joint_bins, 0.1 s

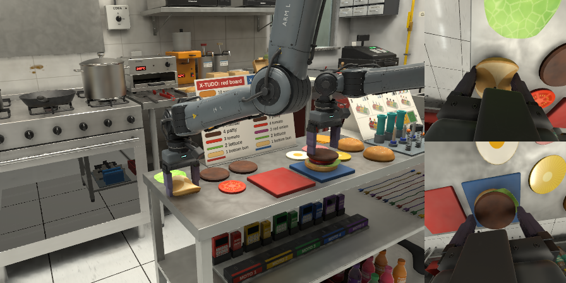R joints -15 10 -32 105 -1 -87 34, 280 -87 883, 0 0 -100, 1 -100 0, 94. L joints -1 5 18 76 -23 -76 4, 393 368 813, -1 -1 -100, 0 -100 1, 75. Torso joints 630. Base. Camera -453 735 1246, 83 -46 -30, -50 -87 -3

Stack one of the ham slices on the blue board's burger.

129 124 137 129 124 124 120 146 128 127 130 131 127 126 128 195 128 128 128 128
